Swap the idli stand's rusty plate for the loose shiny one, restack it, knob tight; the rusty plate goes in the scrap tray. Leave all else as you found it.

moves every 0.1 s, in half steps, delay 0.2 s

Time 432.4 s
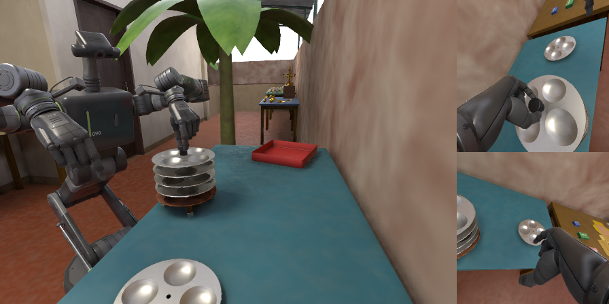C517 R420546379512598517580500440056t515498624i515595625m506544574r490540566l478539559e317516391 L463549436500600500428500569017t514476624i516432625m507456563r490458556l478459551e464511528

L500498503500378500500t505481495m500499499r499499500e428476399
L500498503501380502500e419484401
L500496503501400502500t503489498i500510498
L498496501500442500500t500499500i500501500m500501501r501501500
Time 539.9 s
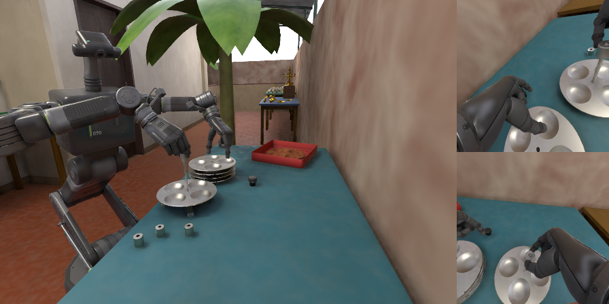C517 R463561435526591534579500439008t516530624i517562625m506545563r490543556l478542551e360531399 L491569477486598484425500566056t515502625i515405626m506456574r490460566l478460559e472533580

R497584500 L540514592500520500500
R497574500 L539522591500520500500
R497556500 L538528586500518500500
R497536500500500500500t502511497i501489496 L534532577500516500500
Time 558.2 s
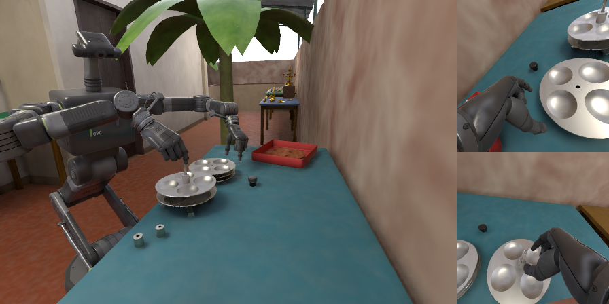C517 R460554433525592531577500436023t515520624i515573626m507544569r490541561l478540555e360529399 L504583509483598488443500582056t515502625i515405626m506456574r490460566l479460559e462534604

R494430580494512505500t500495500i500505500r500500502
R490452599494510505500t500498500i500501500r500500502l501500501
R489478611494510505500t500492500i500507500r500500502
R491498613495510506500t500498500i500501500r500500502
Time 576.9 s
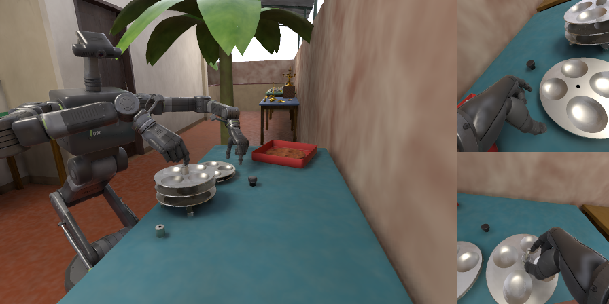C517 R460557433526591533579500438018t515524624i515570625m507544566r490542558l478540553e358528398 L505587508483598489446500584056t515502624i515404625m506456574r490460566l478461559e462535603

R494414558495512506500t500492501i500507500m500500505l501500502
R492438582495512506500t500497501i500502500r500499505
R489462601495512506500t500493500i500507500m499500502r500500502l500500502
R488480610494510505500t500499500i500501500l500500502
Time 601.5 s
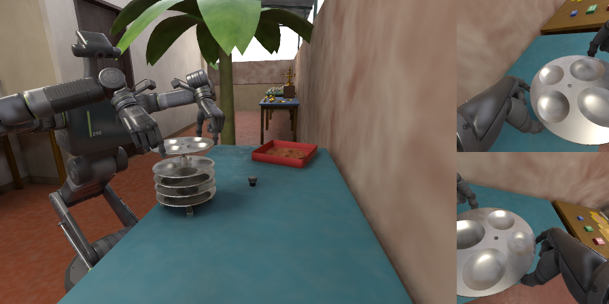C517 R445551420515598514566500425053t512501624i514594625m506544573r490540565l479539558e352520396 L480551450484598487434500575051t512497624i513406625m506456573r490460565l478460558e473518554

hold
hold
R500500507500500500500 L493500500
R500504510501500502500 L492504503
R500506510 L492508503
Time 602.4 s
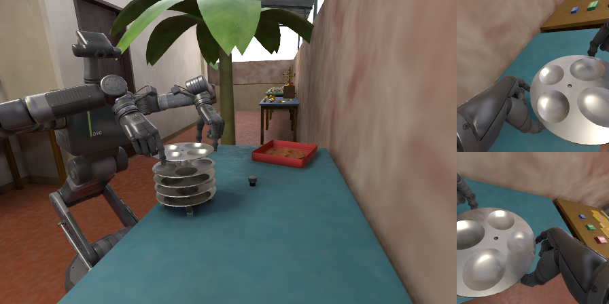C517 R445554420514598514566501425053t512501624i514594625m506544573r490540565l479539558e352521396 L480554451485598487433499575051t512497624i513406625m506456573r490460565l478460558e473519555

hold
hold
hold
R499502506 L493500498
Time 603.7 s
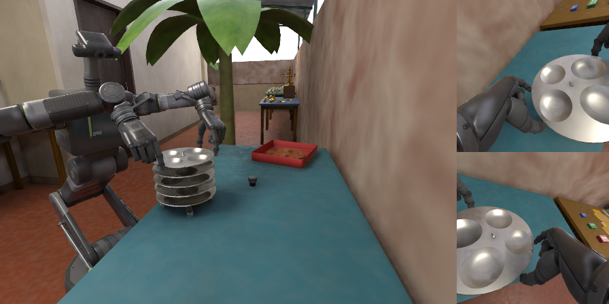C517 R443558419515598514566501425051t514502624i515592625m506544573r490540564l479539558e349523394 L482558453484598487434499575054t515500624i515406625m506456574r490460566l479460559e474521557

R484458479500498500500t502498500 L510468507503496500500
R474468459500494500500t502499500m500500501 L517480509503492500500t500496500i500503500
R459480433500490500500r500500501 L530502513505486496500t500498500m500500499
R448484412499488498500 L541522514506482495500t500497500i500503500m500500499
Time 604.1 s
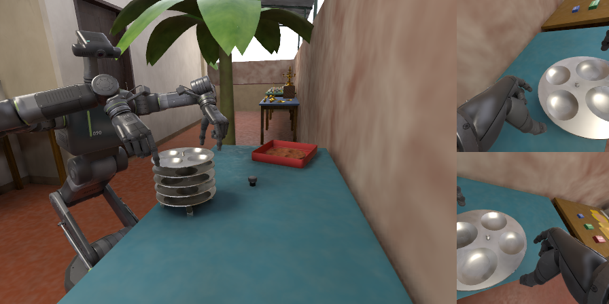C517 R440552415514598514567501426056t514499624i515595625m506544574r490540565l478539559e344521394 L484553455484598487433499574055t515501624i515406625m506456574r490460566l479460559e473518557

R440490402499486498500 L548536516506480495500t500498500i500503500m500500499
R439490401500486500500 L552538518506478495500t500497500
R440490402500486500500 L553538520508478494500i500503500m500500501
R445488409500486500500 L552536518508478494500t500494500i500507500
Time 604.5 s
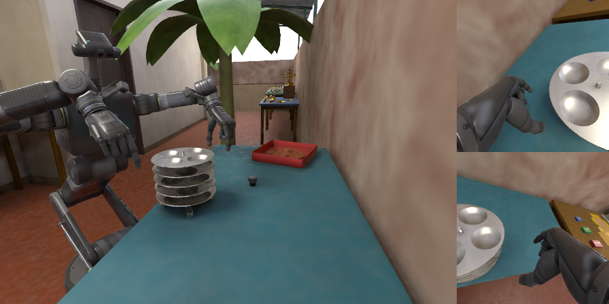C517 R430549397514598515573500432056t515499624i515595625m506544574r490540566l478539559e328523391 L493558457488599490424498565050t515498624i515410625m506456573r490460566l479460559e473520557

R454490427499490498500 L550538520508478494500
R470492450499494498500 L550536520505478494500t500495500i500506500e500506490
R483494475 L553538520506478495500t500495500i500504500
R495496494500498500500 L553536520506478495500i500506500
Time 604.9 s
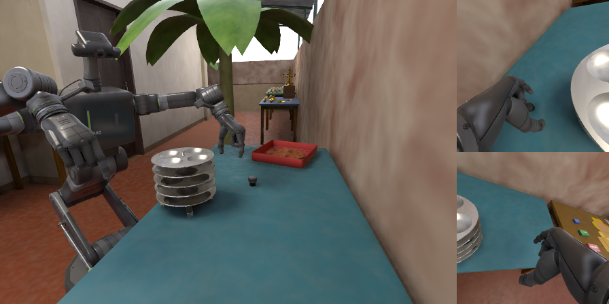C517 R420548380513598516578500438056t515499624i515595625m506544574r490540566l478539559e318525391 L504566461493600494415498552041t515492624i515416625m506456574r490460566l479460559e473522556

L553538520508478494500t500496500
R500498503 L549536518508478494500t500496500i500504500
L542530516506482495500t500496500
L533522513504486495500t500496500
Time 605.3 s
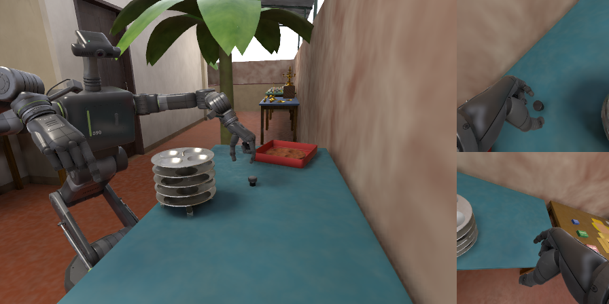C517 R419547378513598517579500439056t515499624i515595625m506544574r490540566l478539559e318525391 L515574465498600498408498538033t515488624i515422625m506456574r490460566l479460559e473525552

L519512508t500499500i500501500
Li500502500m500500499
Lt500499500i500501500
hold
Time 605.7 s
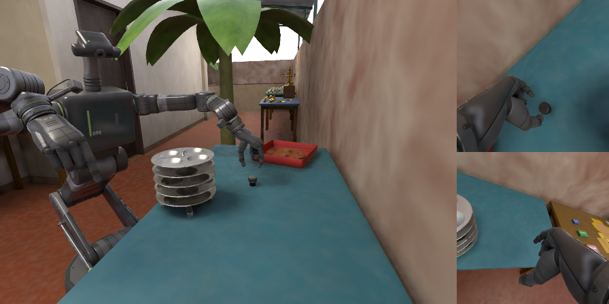C517 R419547378513598517579500439056t515499624i515595625m506544574r490540566l478539559e318525391 L521579467500600500405500530029t515484624i515424625m506456574r490460566l479460559e473526550

Lt500498500m500500501
Lt500499500i500501500m500500501
Lt500499500i500499500
R501498504 L501496504
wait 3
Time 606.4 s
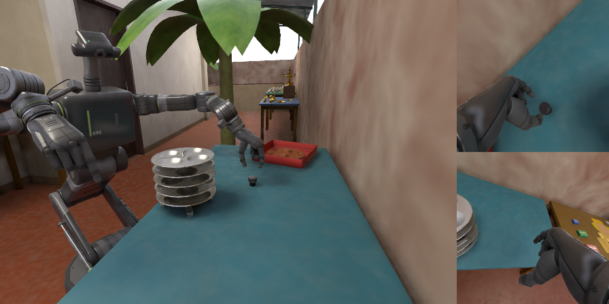C517 R419547378513598517579500439056t515499624i515595625m506544574r490540566l478539559e318525391 L521579467500600500405500531028t515483624i515424625m506456574r490460566l479460559e473526551

L500514503500498500500i500501500
L500532503
L497550502e501520494
L498552501e500520493
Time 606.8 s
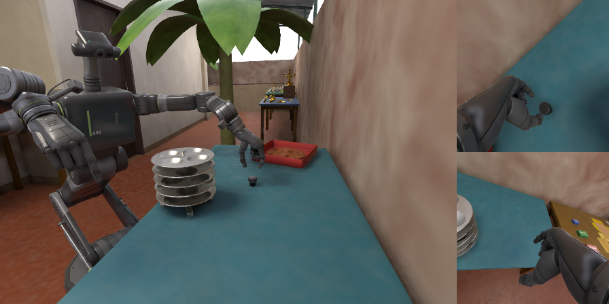C517 R419547378513598517579500439056t515499624i515595625m506544574r490540566l478539559e318525391 L521582467500600500405500530027t515482624i515424625m506456574r490460566l479460559e473528550

L498548501e500520493
L500536503t500498500i500502500
L498522504500498500500t500495500i500504500
L498504501498496501500
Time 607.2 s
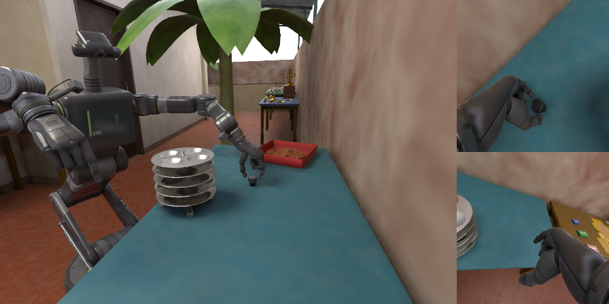C517 R419548378513598517579500439056t515499624i515595625m506544574r490540566l478539559e318525391 L521592467500600501405500530027t515482624i515425625m506456574r490460566l479460559e473531550

L498496501500498500500t500496500i500504500
L498496501500502500500t500496500i500504500
Lt500496500i500504500
Lt500499500i500499500
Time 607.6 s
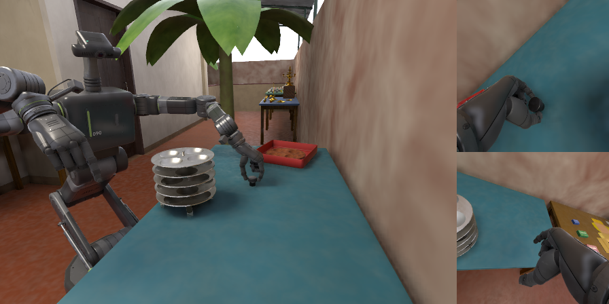C517 R419547378513598517579500439056t515499624i515595625m506544574r490540566l478539559e318525391 L521593467500600501404500529020t515477624i515429625m506456574r490460566l479460559e473532549

Lt500494499i500506499m500500499
Lt501487497i502514497m500500497r500500497l500500497
Lt501481495i502520495
L500488503m500500497r500500497
L498472501t501480494i502519494m500500497r500500497l501500498
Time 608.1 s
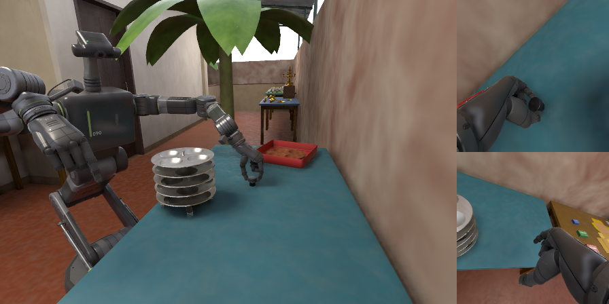C517 R419547378513598517579500439056t515499624i515595625m506544574r490540566l478539559e318525391 L521593467500600500404500529017t515475624i516431625m506456572r490460564l479460557e473532550

L493446498500498500500t502480494m500500497l501499498
L482424493500496500500m500500497r500500497l501499498
L469408486500492500500m500500497r500499497l500500498
L456402478500488500500e493450478
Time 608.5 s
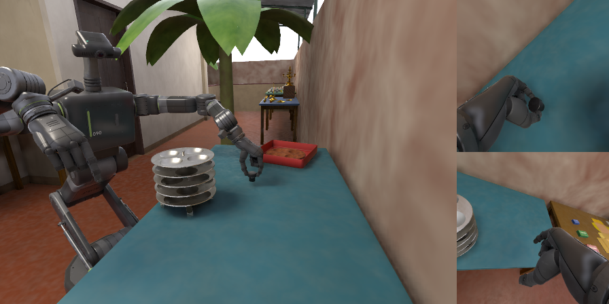C517 R419547378513598517579500439056t515499624i515595625m506544574r490540566l478539559e318525391 L520584466500600500404500528016t515475624i515431625m506456568r490460561l479460555e473528550

L444404473500484500500t502481495m500500497r500499497l500500498e490448467
L440406471500482500500e486450463
L438412469500482500500e483454455
L433412465500482500500m500499498r500499499l500499499e478452449
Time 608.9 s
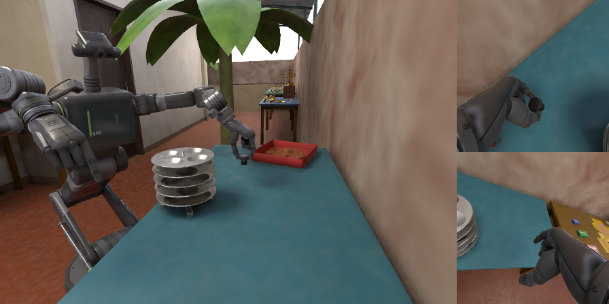C517 R419548378513598517579500439056t515499624i515595625m506544574r490540566l478539559e318525391 L510565461500600500402500518016t515475624i515431625m506456565r490459557l479460552e472518545

L426424463500482500500e475458444
L418434459501482502500e470462437
L413444456501482502500r499499499l500499499e465468431
L408456455500482500500e462474431
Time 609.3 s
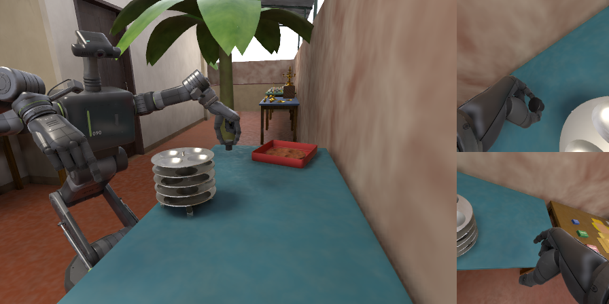C517 R419548378513598517579500439056t515499624i515595625m506544574r490540566l478539559e318525391 L495549453500600500400500505017t515475624i515431625m506455563r490458557l478459551e467509534

L404466453500482500500e457480427
L402476451500482500500e449478423
L406484453500484500500e444470430
L417492460500486500500e445472439
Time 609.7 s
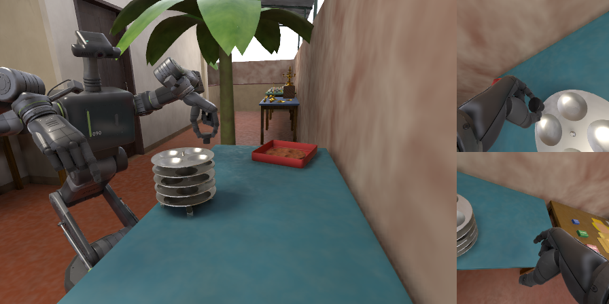C517 R419547378513598517579500439056t515499624i515595625m506544574r490540566l478539559e318525391 L476542443500600500400500492017t515475624i515431625m506455563r490458556l478458551e458504520

L438504472500490500500e457480457
L465518484e476492475
L486522495498498501500e492502486
L497516502e500508493
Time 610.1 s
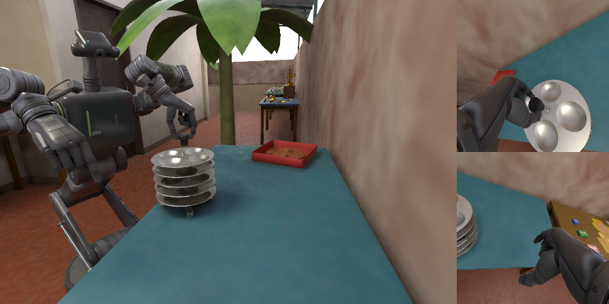C517 R419547378513598517579500439056t515499624i515595625m506544574r490540566l478539559e318524391 L463543436500600500401500485017t515475624i515431625m506455563r490458556l478458551e450499511

Le498502497
hold
hold
hold
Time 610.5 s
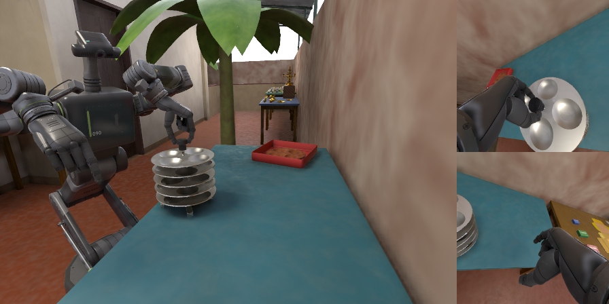C517 R419547378513598517579500439056t515499624i515595625m506544574r490540566l478539559e318525391 L463545436500600500401500485017t515475624i515431625m506455563r490458556l478458551e450500511

hold
hold
L501500504
hold
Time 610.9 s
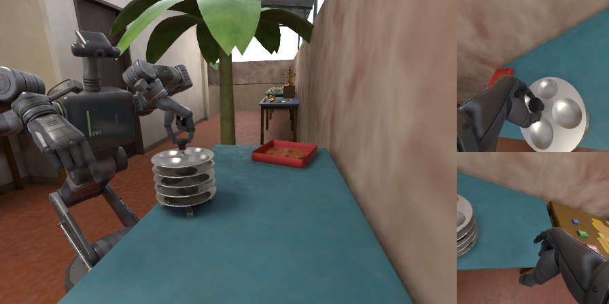C517 R419548378513598517579500439056t515499624i515595625m506544574r490540566l478539559e318525391 L462545436500600500401500485017t515475624i515431625m506455563r490458556l478458551e450500511

L500498503
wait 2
L500500503
L500502503502502499500
L500506503
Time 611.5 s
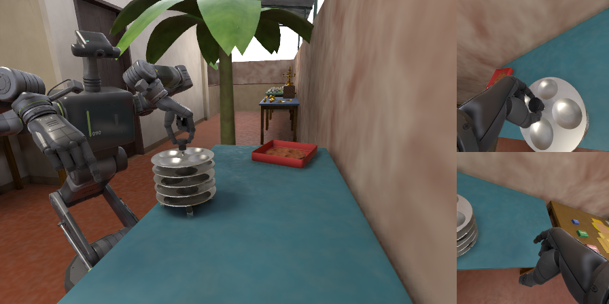C517 R419548378513598517579500439056t515499624i515595625m506544574r490540566l478539559e318525391 L463545436500600500401500485017t515475624i515431625m506455563r490458556l478458551e450500511

L500508503t500480495r500499500
L500510503
L500508503
hold
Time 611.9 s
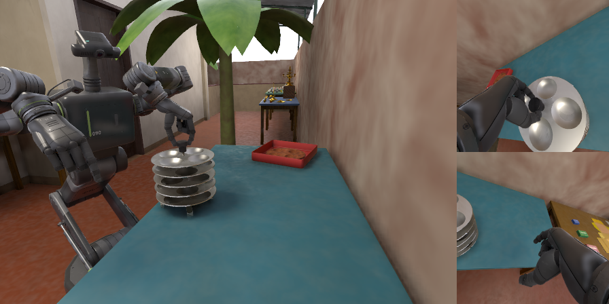C517 R419548378513598517579500439056t515499624i515595625m506544574r490540566l478539559e318525391 L463547436500600501401500486017t514475624i515431625m506455563r490457556l478458551e450501511

hold
Lt503480494
hold
hold
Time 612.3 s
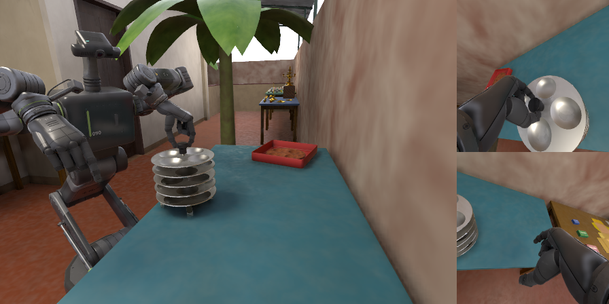C517 R419548378513598517579500439056t515499624i515595625m506544574r490540566l478539559e318525391 L463548436500600501401500486017t513475624i515431625m506455563r490457556l478458551e450501510

hold
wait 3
L498502504
L498508504500506500500
L500508503500542500500
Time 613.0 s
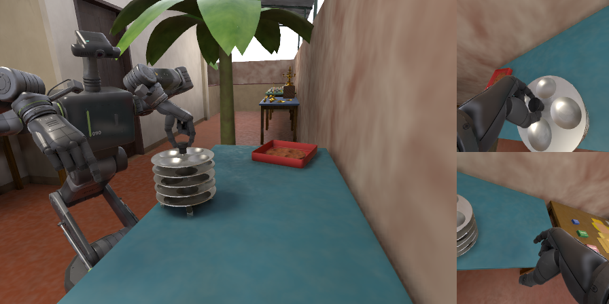C517 R419548378513598517579500439056t515499624i515595625m506544574r490540566l478539559e318525391 L462548436500600501401500486017t514475624i515431625m506455563r490457556l478458551e450501510

L500502503498580501500
L498498504498604501500e558504582
L500498503498608501500
L498498501500608500500
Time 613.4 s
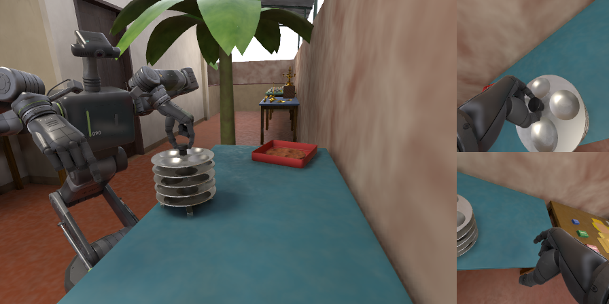C517 R419547378513598517579500439056t515499624i515595625m506544574r490540566l478539559e318525391 L462549436500600500405500531016t515474624i514431625m506455563r490457556l478458551e458502521

L498498501498606501500e541534567
L497498502498606501500
L497498502498606501500
L497498502500602500500
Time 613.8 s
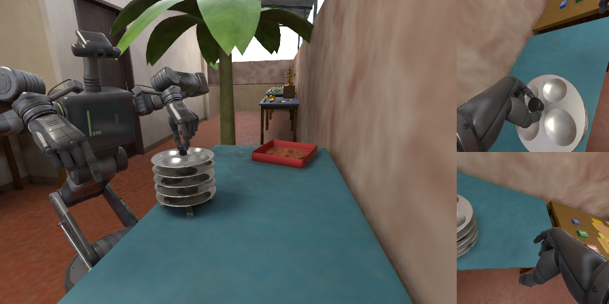C517 R419547378513598517579500439056t515499624i515595625m506544574r490540566l478539559e318525391 L462549436500600500452500588017t514474624i514431625m506455563r490457556l478458551e467508535

L498498501500600500500
L498498501497600500500
L497496502497602500500
L497496502500606500500e473520428
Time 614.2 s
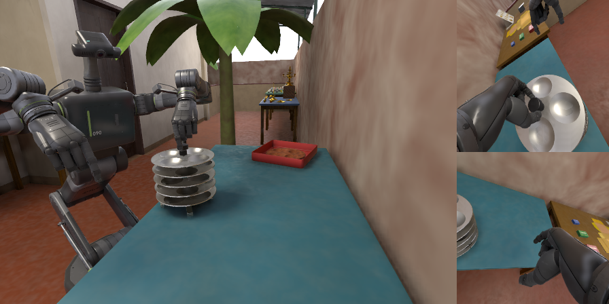C517 R419548378513598517579500439056t515499624i515595625m506544574r490540566l478539559e318525391 L463549436500600500519500598017t514475624i515431625m506455563r490457556l478458551e469518535

L497496502500608500500t502481495i503518495
L496496501500584500500t501491498i502509498
L495496504500546500500t499500500i500499500
L495496504t499500500
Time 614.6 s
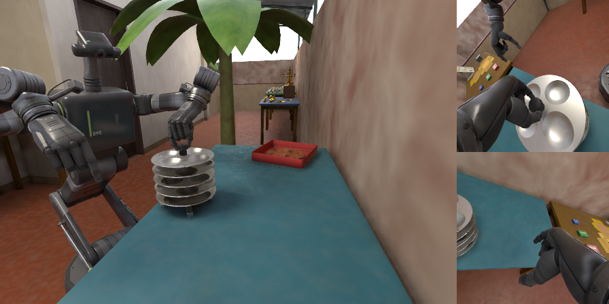C517 R419548378513598517579500439056t515499624i515595625m506544574r490540566l478539559e318525391 L463549436499600499577501564018t516476624i515432625m506455563r490457556l478458551e462521520

L496498505500500497500t499500500i500497500
L498498504502472499500t499500499i500497500
L501500504502434499500t500501499i500496500e536500563
L501498504502408499500t500503499i500496500m500501505r500501502l500501501
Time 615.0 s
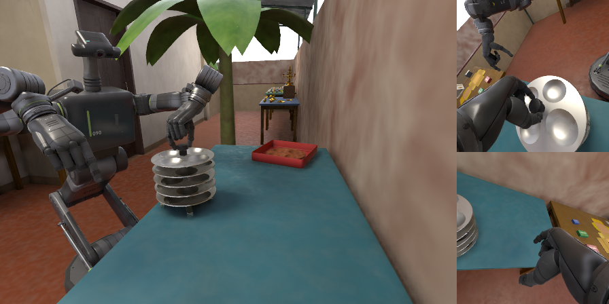C517 R419547378513598517579500439056t515499624i515595625m506544574r490540566l478539559e318525391 L462549435500600499577500564022t514480625i515429625m506455563r490457556l478458551e462521520

L499496506500400500500t501504500m500500506r500502506l501503503
L498496504497402500500t500502500i500498500m500500506r500501504l501502506
L500498503499400498500m500500506r500503504l501501504e506454541
L498498501500400500500m500501505r500502504l500500502
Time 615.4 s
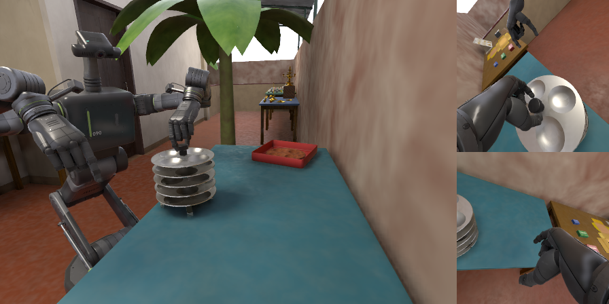C517 R419547378513598517579500439056t515499624i515595625m506544574r490540566l478539559e318525391 L462549436500600500521500598027t515483624i515425625m506456569r490459560l478460554e469518535

L500496503498398501500l500500502
L500498503498396501500m500500502e484472472
L500498503500390500500r500500502
L498498501500384500500r500499502l500500502
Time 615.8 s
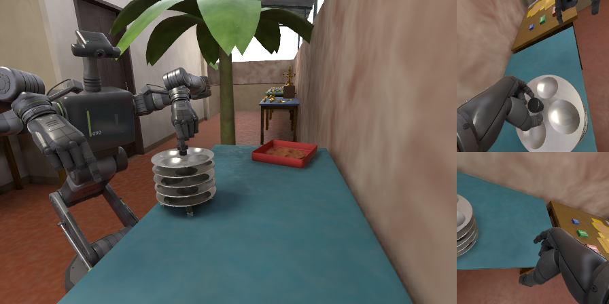C517 R419548378513598517579500439056t515499624i515595625m506544574r490540566l478539559e318525391 L462549436500600500453500588027t515482624i515425625m506457574r490461564l478460557e467509535

L500496500500382500500
L500496503500382500500e438468409
Re503492500 L500498503500382500500l501500501
L500494503502380499500
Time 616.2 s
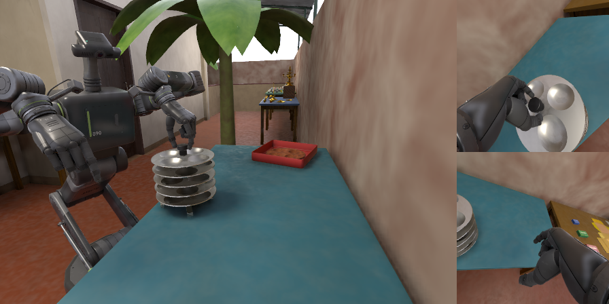C517 R419548378513598517579500439056t515499624i515595625m506544574r490540566l478539559e318525391 L462549436500600500404500527027t515482624i515425625m506456574r490460566l478460559e458503520

L498496504502396499500t500496501i500503501
L496500505501438502500t500495501i500504501l500501500
L498500504501476502500i500504500
Lt500495500i500507500
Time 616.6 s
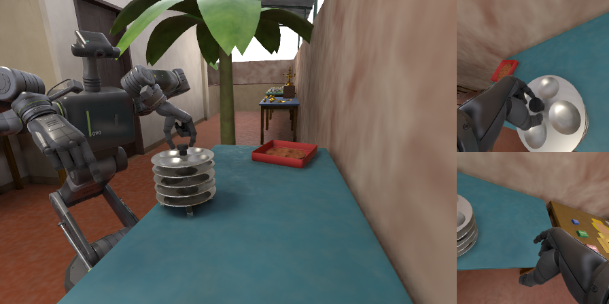C517 R419548378513598517579500439056t515499624i515595625m506544574r490540566l478539559e318524391 L462549435500600500408500461023t515480625i515427626m506456574r490460566l479461560e446504505

Lt500498499i500503499
Lt501493498i501508498m500500499r500500499l501500499
Lt501487496i502514496m500500497r500500497l501499497
L500498503500504500500t502481495i503520494
L500498503498538501500m500500497r500500497l501500497
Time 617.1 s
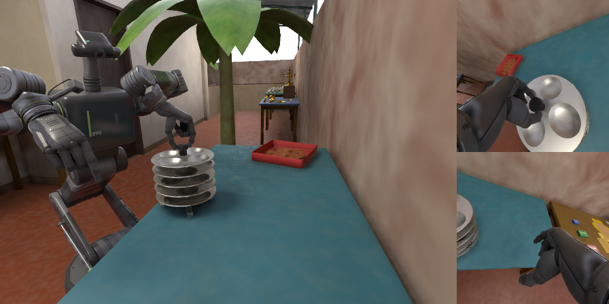C517 R419547378513598517579500439056t515499624i515595625m506544574r490540566l478539559e318524391 L462549436500600501409500459017t515475624i515430625m506456574r490460566l479461559e445504504

L500498503498582501500t501483496i502520495m500500497r500500497l500500498
L500498503498610501500m500500497l500500498
L500498503500618500500m500500497r500500497l500500498
L498500501500618500500m500500497l500499498e561518589
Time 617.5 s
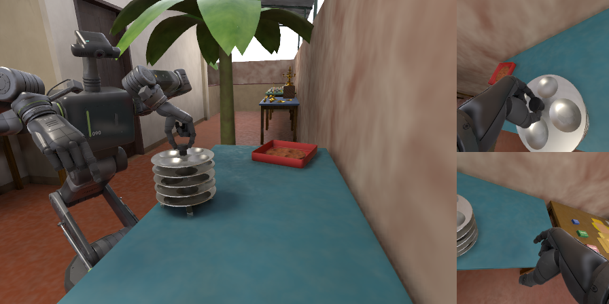C517 R419547378513598517579500439056t515499624i515595625m506544574r490540566l478539559e318524391 L462549436500600501400500495016t515474624i514430625m507456570r490460562l479461555e454503515

L498500501498618501500m500500497r500499497l500499498
L498500501498616501500e544532574
L498500501498614501500m500500497r500499498l500499498
L497500500498606501500
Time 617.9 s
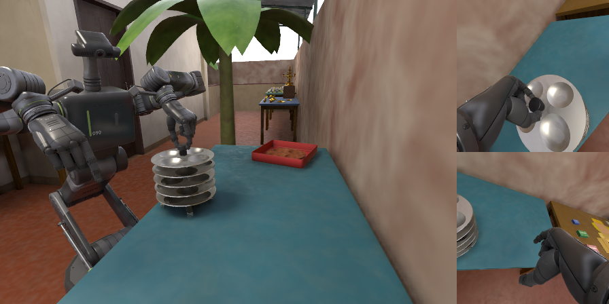C517 R419547378513598517579500439056t515499624i515595625m506544574r490540566l478539559e318524391 L463549436500600501428500570016t515474624i514431625m507456566r490460559l478460553e465508532

L497500500498602501500
L498500501500600500500m500499499r500499499l500499499
L498502501500600500500
L496502501500600500500
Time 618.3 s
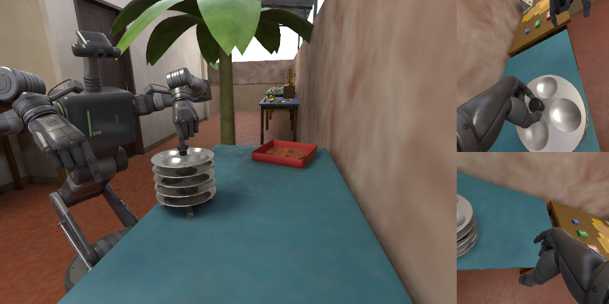C517 R419547378513598517579500439056t515499624i515595625m506544574r490540566l478539559e318524391 L463549436500600500495500600016t514475624i515432625m507456563r490459557l478459551e469517536

L496502501500604500500r499499499
L496502501501606502500i503517495
L496502501501584502500t500491498i501508498
L496502501500546500500t499500500i500499500r501501501
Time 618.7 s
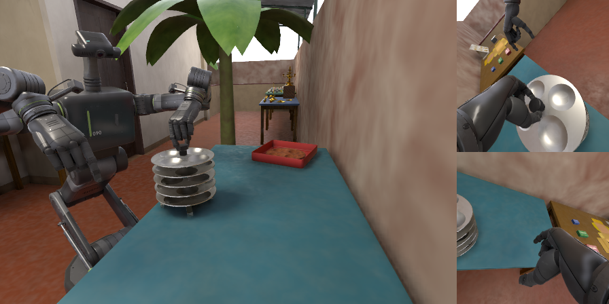C517 R419547378513598517579500439056t515499624i515595625m506544574r490540566l478539559e318524391 L463549436501600500560500580017t515476624i515432625m507455563r490458556l478458551e464522523

L497500502500514500500t499500500
L498500504500500500500t499500500i500497500
L498502504502472499500t499500500i500497500
L500500503502434499500t500502500i500496500
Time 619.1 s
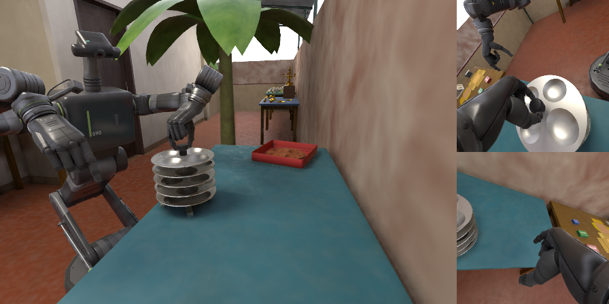C517 R419548378513598517579500439056t515499624i515595625m506544574r490540566l478539559e318524391 L462549435500600499581501559021t515479625i515431625m507455563r491459557l478458551e461522517

R500496503 L499498506500406500500t500504499i500495500m500501505r499500503l500501501e543498583
L499498506498398501500i500496500m500501506r499501504l501503503
L498496504498396501500t500502500m500500506l501502506
L497496502498400501500m500500506r500501505l501501504
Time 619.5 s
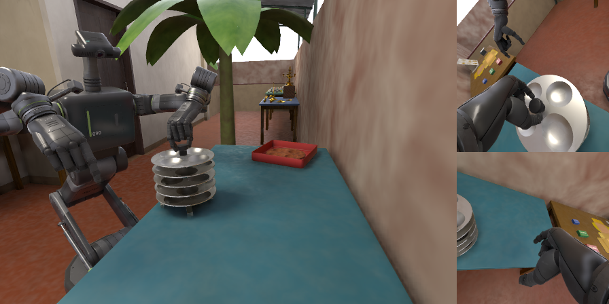C517 R419548378513598517579500439056t515499624i515595625m506544574r490540566l478539559e318524391 L462550435501600500545499589026t515482624i515426625m507456565r490459558l478458551e468522531

L497496502500400500500t500499500m500500505r500500504l500500502
L498498501500396500500t500499500r500500504l500500502e490466490
L500498503500392500500m500500502
L500498503498386501500r500500502
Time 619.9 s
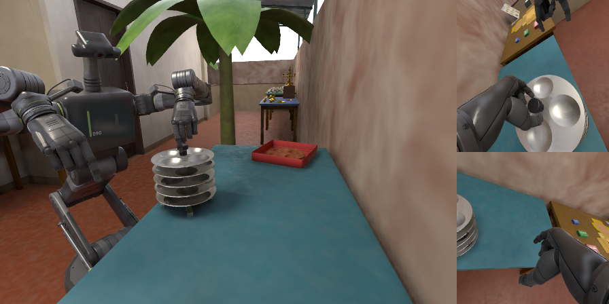C517 R419547378513598517579500439056t515499624i515595625m506544574r490540566l478539559e318524391 L462550436501600501477500597027t515483624i515425625m507456573r490460564l478460556e468514535

L500498503500384500500l500500502
L500498500500382500500e448466416
L498496501502380499500
L500496503502380499500e427478405
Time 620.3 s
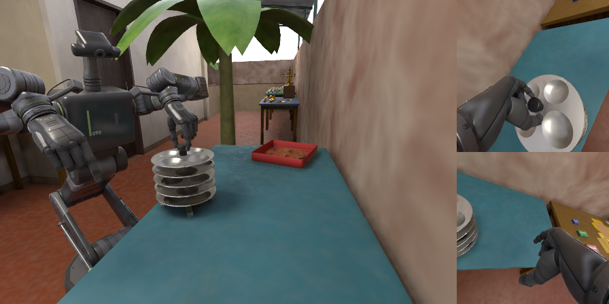C517 R419547378513598517579500439056t515499624i515595625m506544574r490540566l478539559e318524391 L462550436500600500415500552027t515482624i515425625m507456574r490460566l478460558e461508523

L498498504501380502500e417480405
L499496506500402500500t500495500i500504500
L496496505502448499500
L499498506502482499500i500504500
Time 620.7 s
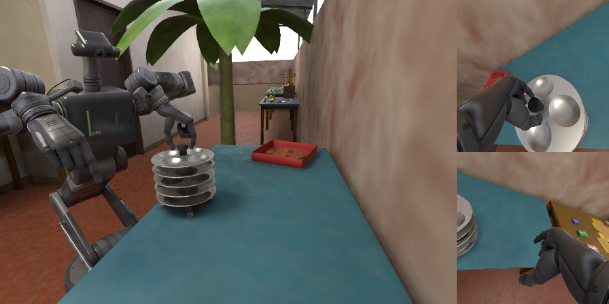C517 R419548378513598517579500439056t515499624i515595625m506544574r490540566l478539559e318524391 L462550435500600500404500473027t515482624i515425625m507456574r490460566l478460559e447504506

Lt500496500i500499500
Lt500496500i500499500
hold
L498498501t500499500i500504500
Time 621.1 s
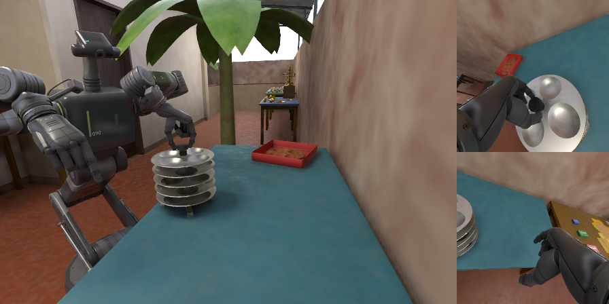C517 R419547378513598517579500439056t515499624i515595625m506544574r490540566l478539559e318524391 L462549436500600500409501459020t515477624i515427625m507456574r490460566l478460559e446505504

L500498503498502501500t500493498i501510498m500500498r500500498l501500499
L500498503498534501500t501486496i502517496m500500497r500500497l501500497
L500498503500578500500t502482495i503520495m500500497
L500498503500610500500m500500497r500500497e564486584
